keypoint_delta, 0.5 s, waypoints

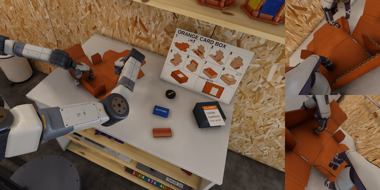R -48 764 780, 12 98 12, -72 0 69, 35, tips 15 22 124, 24 72 125, 6 72 125, -10 40 66, -21 39 59. L -260 803 752, -4 100 -5, -65 -6 -75, 72, tips 15 -2 124, 23 -90 125, 6 -88 124, -10 -40 65, -21 -39 59. Base. Camera 823, 6 77 64, 100 -8 0

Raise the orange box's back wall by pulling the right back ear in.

R501507502493500506506500494t500505500i500495500m500495500r500500500l499499500 L501511502496496497489502490t500499500i501498500m500502501r500500500l500500500 B500500500
